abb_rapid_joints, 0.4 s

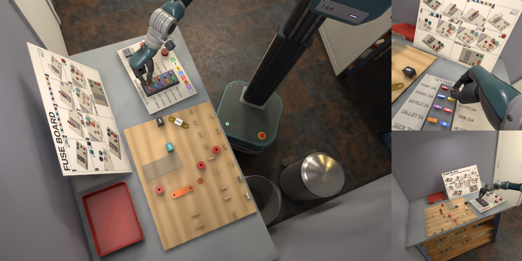R joints -38 34 34 103 45 -38 37, 342 -501 48, 34 26 -91, 67 -74 4, 0, tips 16 40 125, 17 54 126, 6 44 63, -10 43 56, -22 41 51. Torso joints 872. Base. Camera 796 -244 1045, -32 -2 -95, -31 95 8
MoveAbsJ [-38.3,34.2,33.8,103.1,44.9,-37.7,37.1], vmax, fine, tool0;
g_MoveTo 0.0;
Set_thumb [15.9,39.9,124.5];
Set_index [17.1,53.8,126.0];
Set_middle [6.4,44.4,63.3];
Set_ring [-10.0,42.8,56.4];
Set_little [-22.1,41.4,51.3];
Set_torso [871.6];
Set_base [0.0,0.0,0.0];

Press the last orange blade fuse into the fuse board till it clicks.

MoveAbsJ [-38.4,34.1,33.9,103.3,44.8,-38.0,37.2], vmax, fine, tool0;
Set_thumb [18.3,60.1,116.8];
Set_index [20.2,32.0,116.0];
Set_middle [6.4,44.4,63.4];
Set_ring [-10.8,43.6,55.6];
Set_little [-22.0,41.4,50.5];
Set_base [0.2,0.0,0.0];
